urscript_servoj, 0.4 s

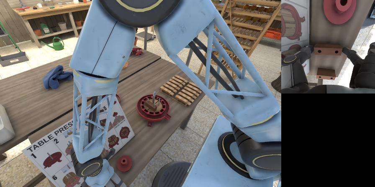R joints -28 43 18 123 -35 20 -110, 439 360 32, -2 0 -100, -100 -8 2, 92, tips 0 -59 176, 30 125 157, 0 57 178, -30 125 157. Torso joints 554. Camera 219 372 744, 46 -55 -70, -76 -65 2
servoj([-0.4887, 0.7472, 0.3107, 2.1495, -0.6167, 0.3470, -1.9132])
rq_move(101)
set_thumb([0.000, -0.059, 0.176])
set_index([0.030, 0.125, 0.157])
set_middle([0.000, 0.057, 0.178])
set_ring([-0.030, 0.125, 0.157])
set_torso([0.554])

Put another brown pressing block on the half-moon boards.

rq_move(126)
set_thumb([0.000, -0.050, 0.176])
set_index([0.030, 0.122, 0.160])
set_middle([0.000, 0.045, 0.178])
set_ring([-0.030, 0.122, 0.159])
